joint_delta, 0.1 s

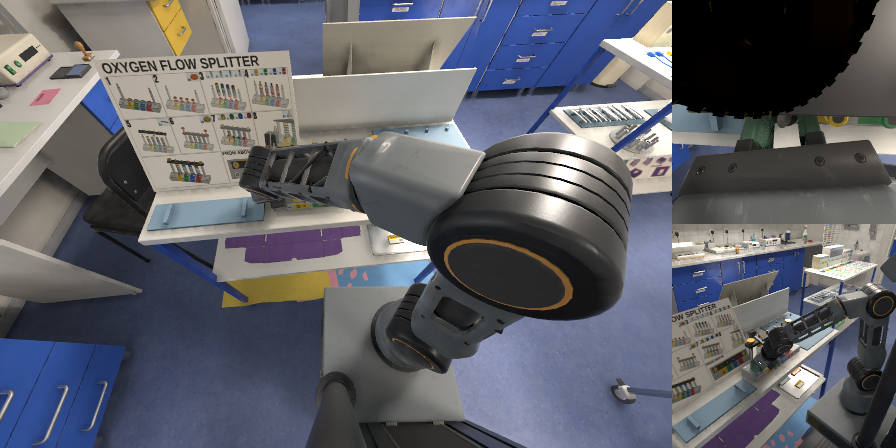R joints -52 2 119 -31 38 59, 369 305 55, 49 13 -86, 25 -97 0, 26. Torso joints 302. Base. Camera 8 166 495, 52 -1 -86, -1 -100 0

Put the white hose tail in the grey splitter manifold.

R474529468454578672490 B500500500
